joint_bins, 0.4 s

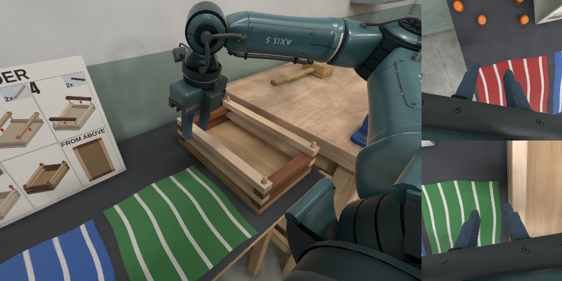R joints 120 64 -104 118 -80 88 45, 417 -268 160, 18 2 -98, 14 -99 0, 38. L joints 107 66 -90 79 96 -96 -12, 506 444 180, 16 -8 -98, -42 -91 1, 38. Torso joints 284. Base. Head -39 38. Camera 97 -54 425, 61 -50 -61, -63 -78 0

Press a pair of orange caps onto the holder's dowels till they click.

123 118 135 146 109 102 136 89 116 118 124 111 146 158 71 89 128 128 128 128 128 128
